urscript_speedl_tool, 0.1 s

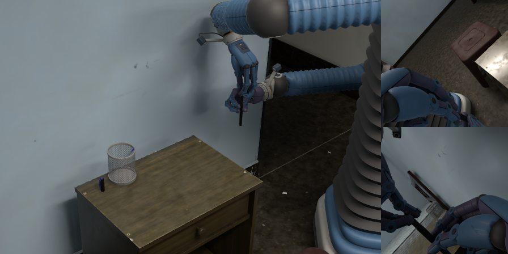R 187 977 1658, -17 -1 -98, -98 0 17, 6, tips 15 32 144, 24 53 143, 6 52 142, -10 36 58. L 177 911 1663, 2 100 -3, -64 4 77, 0, tips 17 -40 143, 23 -55 143, 6 -52 142, -8 -32 71. Camera 1560, 1 54 84, 100 -2 0

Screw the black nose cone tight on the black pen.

speedl(in_tool([0.000, 0.000, 0.000, 0.00, 0.00, 0.00]), a=5) # right
rq_move(255) # right
set_thumb([0.000, 0.000, 0.000]) # right
set_index([0.000, 0.000, 0.000]) # right
set_middle([0.000, 0.000, 0.000]) # right
set_ring([0.000, 0.000, 0.000]) # right
speedl(in_tool([-0.005, -0.001, -0.001, 0.01, 0.04, 0.67]), a=5) # left
rq_move(254) # left
set_thumb([0.000, 0.000, 0.000]) # left
set_index([0.000, 0.000, 0.000]) # left
set_middle([0.000, 0.000, 0.000]) # left
set_ring([0.000, 0.000, 0.000]) # left
